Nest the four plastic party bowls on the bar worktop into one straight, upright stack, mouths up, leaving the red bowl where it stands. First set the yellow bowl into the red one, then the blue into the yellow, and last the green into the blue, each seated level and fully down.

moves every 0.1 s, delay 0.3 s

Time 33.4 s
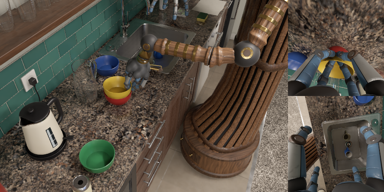C543 R538680616486597480481517597195t500390679i609500679m500609679r391500679e564607733 L485733511468595504574527438006t500515679i517501679m500489680r484499679e607658477

Li484500491
Li487498492
Li488498493
Li488497493
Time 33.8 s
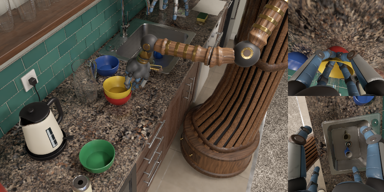C543 R538680616486597480481517597195t500390679i609500679m500609679r391500679e564607733 L485733511468595504574527438003t500512678i513502677m499489679r486499678e607658477

L501499499502500498500
L501499499503500496500
L501499499503500495500
L500499500503500495500
L500498500503500497500
L501499500502500498500
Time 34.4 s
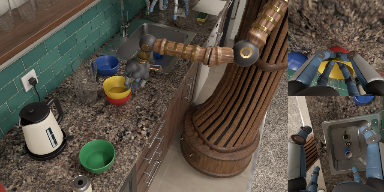C543 R538680616486597480481517597195t500390679i609500679m500609679r391500679e564607733 L485733511471596506574526439003t500512678i513502677m499489679r486499678e605657477

hold
L502499499i488496493r515503491
hold
hold
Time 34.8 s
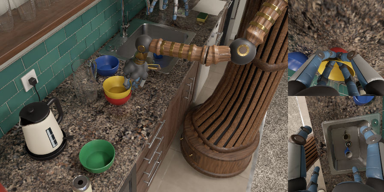C543 R538680616486597480481517597195t500390679i609500679m500609679r391500679e564607733 L484733511476597510576525440003t500511678i513502677m500489679r487498677e602655477

L502499499502500500500
L502498499503500500500t500492495i491497495m501514491r511503493
L501498499503500500500t500497498i497499498m500505497r504501498
Lt500501500i501500500m500499500r499500500
Lt500501500i501500500m500499500r499500500
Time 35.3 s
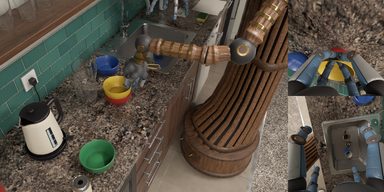C543 R538680616486597480481517597195t500390679i609500679m500609679r391500679e564607733 L484733511477597511576525440003t500511678i513502677m500489679r487498677e602655477

L502499500t500502500i502499500m500498500r498500500
Lt500502500i502499500m500498500r498500500
Lt500506500i506499500m501493500r494501500
Lt500510500i513498500m501487499r488502500
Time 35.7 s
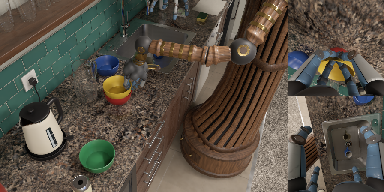C543 R538680616486597480481517597195t500390679i609500679m500609679r391500679e564607733 L484732511477596513576526440007t500513679i515502678m499487679r485498678e602655477

Li510499501m501489500r491502501
Li506499501m500493500r495501501
Li500500502
hold
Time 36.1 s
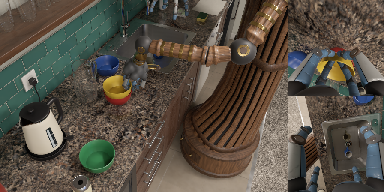C543 R538680616486597480481517597195t500390679i609500679m500609679r391500679e564607733 L484733511477596513576526440022t500521678i522501677m500479678r478499678e602655477

hold
L502493500t500507500i506500499m500494500r494500500
L503486500t500510500i510500499m500490500r490500500e499495495
L505478501500501501500e501495492
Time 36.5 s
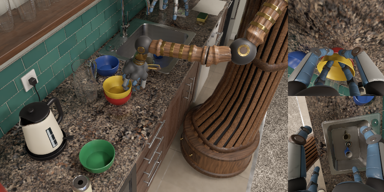C543 R538680616486597480481517597195t500390679i609500679m500609679r391500679e564607733 L485733511477596513576526440029t500524678i525500679m500475679r475500679e602655477

L505473505499502503500e503498493
L500474518499504505500e500500499
L495479533499505507500e496501506
L491486541498506509500e494502510
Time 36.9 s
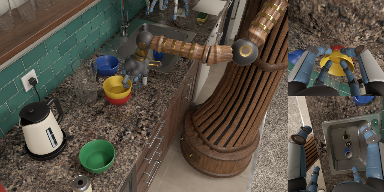C543 R538680616486597480481517597195t500390679i609500679m500609679r391500679e564607733 L485725512476596513575527440047t500534678i533500678m500467678r466500678e603654475

L489491543497507511500e494503512
L489494543496507512500
L490496544496507512500
L489499543497507512500
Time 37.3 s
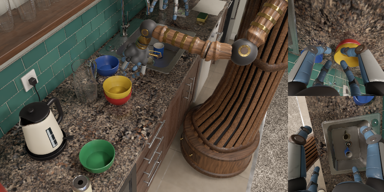C543 R538680616486597480481517597195t500390679i609500679m500609679r391500679e564607733 L482718527466593513566533433049t500534678i535500678m500465679r465500679e603655476

L488501544497507512500
L487505544496506511500e487500519
L487508542496505509500
L488510534498503506500
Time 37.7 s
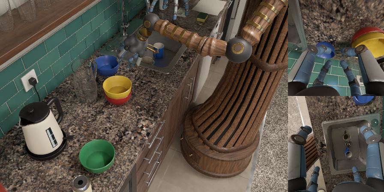C543 R538680616486597480481517597195t500390679i609500679m500609679r391500679e564607732 L476716546452587512552540424049t500534678i535500678m500465679r465500679e600657483

L490513524500501504500
L494512512
L498509504500500501500
L500504500
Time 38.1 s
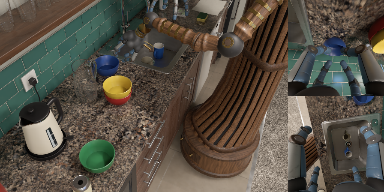C543 R538680616486597480481517597195t500390679i609500679m500609679r391500679e564607732 L469720564444582511543541419049t500534678i535500678m500465679r465500679e594657492

hold
hold
hold
L500505499t500498500i498500500m500502500r502500500
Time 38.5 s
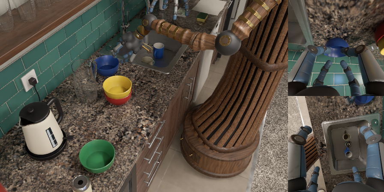C543 R538680616486597480481517597195t500390679i609500679m500609679r391500679e564607732 L468724566442581511542541419049t500534678i535500678m500465679r465500679e592657496

L499512499t500496500i496500500m500504500r504500500
L497518499r504500500
L496522499t500497500i496500500m500504500r505500500
L496523499i497500499m500503499r503500499
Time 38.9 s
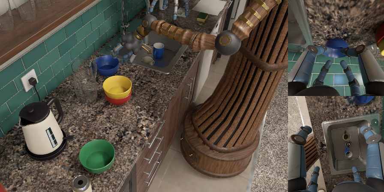C543 R538680616486597480481517597195t500390679i609500679m500609679r391500679e564607732 L467726566443581512542541419048t500533678i534500678m500466679r466500679e592657496

L497521500t500495498i493500497m500508497r508500497
L498517500t500496500i497500500m500504500r504500500
L499512500
L500507500t500498501i500500502m500501502r501500502
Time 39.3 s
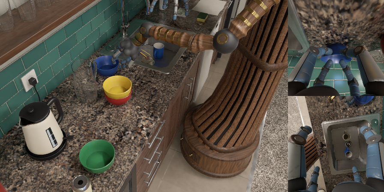C543 R538680616486597480481517597195t500390679i609500679m500609679r391500679e564607732 L465735566443581512542541419040t500530678i530500678m500470678r470500679e591658500

L501504499t500497501i497500501m500503501r503500501e494496502
L501502499t500496500m500504500r504500500
Lt500496500i495500500m500505500r505500500
Lt500495500i495500500m500505500r506500500
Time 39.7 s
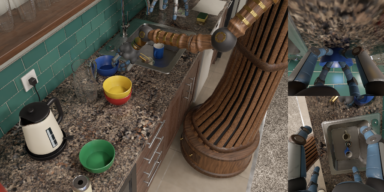C543 R538680616486597480481517597195t500390679i609500679m500609679r391500679e564607732 L464741567443581512542541419032t500525678i527500678m500474679r474500679e590658503

Lt500496500i495500500m500505500r505500500
Lt500496500i495500500m500505500r506500500
Lt500495500i495500500m500506500r506500500
Lt500499500i495500500m500506500r506500500
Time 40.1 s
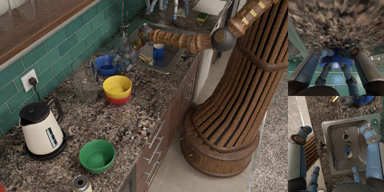C543 R538680616486597480481517597195t500390679i609500679m500609679r391500679e564607732 L464742566442581512542542419021t500520679i522500679m500479679r480500679e589657503

Lt500501500i499499500m500506500r506500500
Lm501507499r501501499
Lm501508499
Lm501508499
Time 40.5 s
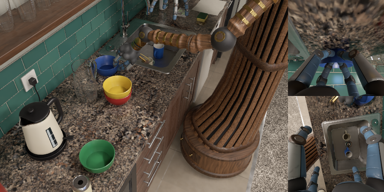C543 R538680616486597480481517597195t500390679i609500679m500609679r391500679e564607732 L464742566442581512542541419014t500517679i518501680m499484680r484499680e589657503

Lt500497499i495499498m501506497r506500498
L502498499t500493496i488499494m501511492r514500493
L502495499t500488494i482499490m501517488r520500490
L501489499t500490495r517500490
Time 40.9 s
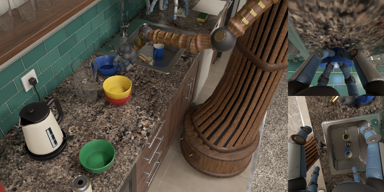C543 R538680616486597480481517597195t500390679i609500679m500609679r391500679e564607732 L464742566443581512542541419011t500519679i519501680m499488681r484500680e589657503

L503480495t500494497i486498492m500513492r513500493
L505472490i490496495m500513492r512501493
L509467481500499500500t500495497i490495494m501515491r515502491
L511463474500498500500t500494497i489495494m501517490r517502490
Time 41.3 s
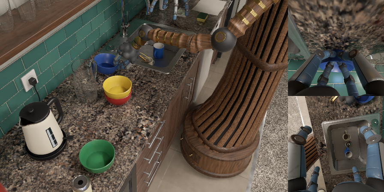C543 R538680616486597480481517597195t500390679i609500679m500609679r391500679e564607732 L464739566443581511542541419005t500514677i514503677m500490679r488499679e589657502

L513461469500497499500t500493496i487495493m501518489r519502489e511498475
L514462467500496499500m501518488r519502488e510497475
L514463465500494499500i487494493
L515465464500493498500
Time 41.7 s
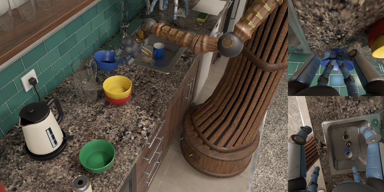C543 R538680616486597480481517597195t500390679i609500679m500609679r391500679e564607732 L468724557443581510544541420004t500514677i513503677m499489679r488499679e595658494

L516468462500493498500
L517472459500492498500
L517477456500492498500e514498482
L518484455500493498500i488493493r519503488e516499482
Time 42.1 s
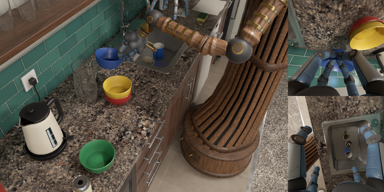C543 R538680616486597480481517597195t500390679i609500679m500609679r391500679e564607732 L474708541444583505552540425004t500514677i513503677m499489679r488499679e601658483

L518498456499493498500e519503487
L516512462499494499500
L511523474500496499500
L507527485500497499500
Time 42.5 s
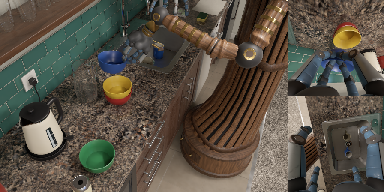C543 R538680616486597480481517597195t500390679i609500679m500609679r391500679e564607733 L481700522446584499561539431004t500514677i513503677m499489679r488499679e609658476

L504521494499498500500i488492493r520504487
L503513498
L502505499500499501500
hold
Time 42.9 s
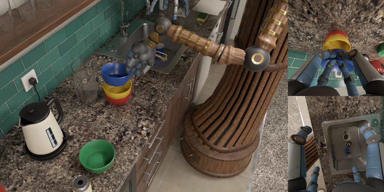C543 R538680616486597480481517597195t500390679i609500679m500609679r391500679e564607733 L484709512448585497565538434004t500514677i513503677m499489679r488499679e617662475

hold
hold
L502502501502500499500t499494497i489491494
L502505503505500497500
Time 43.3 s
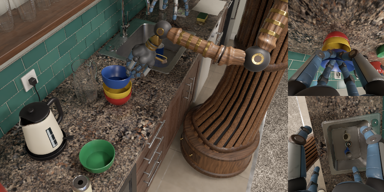C543 R538680616486597480481517597195t500390679i609500679m500609679r391500679e564607733 L485713512447585495566538435004t500514677i513502677m499489679r488499679e619664476

L501510502508500496500t499494497
L501513499510500496500t499494497r521505486
L501514498507500497500
L502512499e497498499
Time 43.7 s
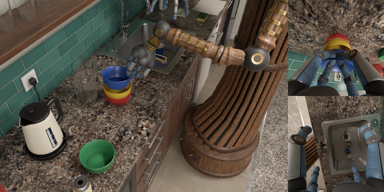C543 R538680616486597480481517597195t500390679i609500679m500609679r391500679e564607732 L485714513449586498567538437004t500514677i513502677m499489679r488499679e618663476

L502508500
L502504499
hold
Lt499494497i490490494
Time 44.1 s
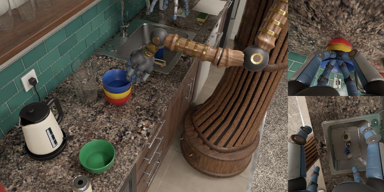C543 R538680616486597480481517597195t500390679i609500679m500609679r391500679e564607733 L485721513454589507569541440004t500514677i513502677m499489679r488499679e617663476

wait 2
Lt499497498i495496497m500509494r511503493
Lt500501500i500501500m500501500r501500500
Li501500500m500499500r499500500
Lt500502500i502500500m501499500r499500500
